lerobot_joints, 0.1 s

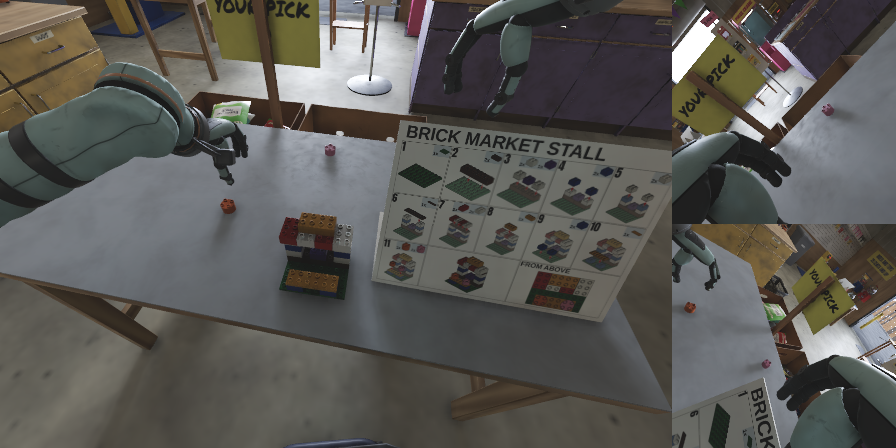R joints 89 68 -27 107 125 -120 73, 520 -197 1122, 0 0 -100, 91 42 0, 52, tips 13 7 104, 18 71 105, 3 71 105. L joints 80 58 -47 110 79 -92 81, 602 138 966, 15 -3 -99, -97 21 -16, 51, tips 13 -7 105, 18 -71 105, 3 -71 106. Torso joints 163. Base. Camera 201 -6 1271, 64 -6 -77, -7 -100 2
{"right_j1.pos": 89.0, "right_j2.pos": 67.7, "right_j3.pos": -27.3, "right_j4.pos": 106.7, "right_j5.pos": 125.5, "right_j6.pos": -120.1, "right_j7.pos": 72.8, "right_grip.pos": 64, "right_thumb_x.pos": 12.8, "right_thumb_y.pos": 6.9, "right_thumb_z.pos": 104.0, "right_index_x.pos": 18.0, "right_index_y.pos": 71.3, "right_index_z.pos": 105.0, "right_middle_x.pos": 3.1, "right_middle_y.pos": 71.3, "right_middle_z.pos": 104.9, "left_j1.pos": 79.5, "left_j2.pos": 58.5, "left_j3.pos": -47.4, "left_j4.pos": 109.5, "left_j5.pos": 79.1, "left_j6.pos": -91.7, "left_j7.pos": 80.6, "left_grip.pos": 64, "left_thumb_x.pos": 12.9, "left_thumb_y.pos": -7.3, "left_thumb_z.pos": 104.5, "left_index_x.pos": 17.7, "left_index_y.pos": -71.1, "left_index_z.pos": 105.1, "left_middle_x.pos": 3.3, "left_middle_y.pos": -71.2, "left_middle_z.pos": 105.7, "t1.pos": 163.0, "forward.pos": 0.0, "left.pos": 0.0, "turn_left.pos": 0.0}

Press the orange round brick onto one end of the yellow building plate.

{"right_j1.pos": 89.1, "right_j2.pos": 67.7, "right_j3.pos": -27.3, "right_j4.pos": 106.7, "right_j5.pos": 125.5, "right_j6.pos": -120.1, "right_j7.pos": 72.8, "right_grip.pos": 64, "right_thumb_x.pos": 12.7, "right_thumb_y.pos": 7.6, "right_thumb_z.pos": 103.9, "right_index_x.pos": 18.0, "right_index_y.pos": 71.4, "right_index_z.pos": 105.0, "right_middle_x.pos": 3.0, "right_middle_y.pos": 71.5, "right_middle_z.pos": 105.0, "left_j1.pos": 77.8, "left_j2.pos": 55.3, "left_j3.pos": -47.6, "left_j4.pos": 97.1, "left_j5.pos": 77.2, "left_j6.pos": -85.1, "left_j7.pos": 69.1, "left_grip.pos": 64, "left_thumb_x.pos": 13.1, "left_thumb_y.pos": -7.0, "left_thumb_z.pos": 104.5, "left_index_x.pos": 17.7, "left_index_y.pos": -71.3, "left_index_z.pos": 105.1, "left_middle_x.pos": 3.3, "left_middle_y.pos": -71.1, "left_middle_z.pos": 105.8, "t1.pos": 162.9, "forward.pos": -0.1, "left.pos": 0.0, "turn_left.pos": 0.0}
